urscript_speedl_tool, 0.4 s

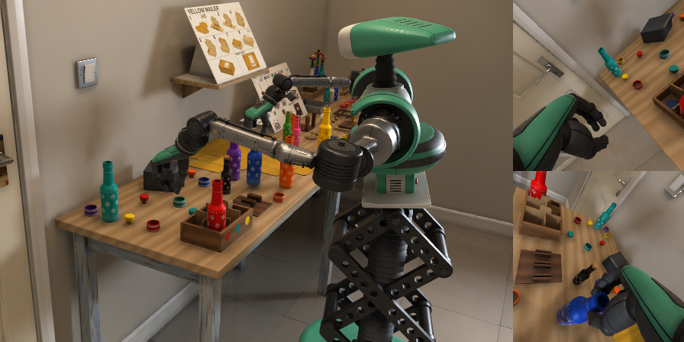R 28 632 1939, 0 100 1, -90 0 -44, 24, tips 15 25 124, 24 64 126, 6 64 125, -10 40 61, -21 40 55. L -186 580 1341, -1 100 0, 84 1 -55, 13, tips 15 -33 124, 24 -61 125, 6 -61 125, -10 -40 66, -21 -40 59. Base. Camera 822, 2 36 93, 100 -5 0

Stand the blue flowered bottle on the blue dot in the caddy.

speedl(in_tool([0.119, 0.131, -0.091, 0.00, 0.00, -0.06]), a=5) # right
rq_move(233) # right
set_thumb([0.000, 0.014, -0.006]) # right
set_index([-0.001, -0.005, -0.002]) # right
set_middle([0.000, -0.005, -0.003]) # right
set_ring([0.000, 0.003, -0.006]) # right
set_little([-0.001, 0.000, -0.006]) # right
speedl(in_tool([0.000, 0.000, 0.000, 0.00, 0.00, 0.00]), a=5) # left
rq_move(221) # left
set_thumb([0.000, 0.000, 0.000]) # left
set_index([0.000, 0.000, 0.000]) # left
set_middle([0.000, 0.000, 0.000]) # left
set_ring([0.000, 0.000, 0.000]) # left
set_little([0.000, 0.000, 0.000]) # left
set_base([0.000, 0.000, 0.000])
